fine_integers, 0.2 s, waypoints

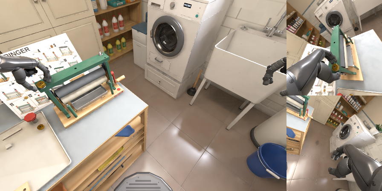R 335 -397 1162, 0 0 -100, 94 34 0, 33, tips 15 23 125, 24 70 126, 6 71 126, -10 40 66, -21 39 60. L 414 388 1093, 0 1 -100, -92 38 0, 37, tips 15 -21 124, 24 -73 125, 6 -74 125, -10 -40 63, -22 -39 59. Base. Head 0 50. Camera 70 0 1439, 64 0 -77, 0 -100 0
33465,-39664,116242,-17994,-25741,-9,3274,1512,2285,12470,2407,7038,12559,626,7080,12575,-1011,4026,6623,-2122,3897,5956,41407,38771,109290,-17438,26062,108,3748,1517,-2086,12419,2407,-7317,12491,587,-7353,12487,-976,-4046,6312,-2180,-3878,5907,0,0,0,-6,8733

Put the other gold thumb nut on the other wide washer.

33466,-39684,116237,-17998,-25745,-7,3313,1517,2292,12471,2405,7041,12557,623,7084,12572,-1015,4032,6595,-2137,3941,5915,41409,38760,109298,-17451,26069,98,3753,1497,-2088,12410,2408,-7326,12488,587,-7334,12482,-976,-4046,6512,-2157,-3882,5927,2,11,1,-3,8727
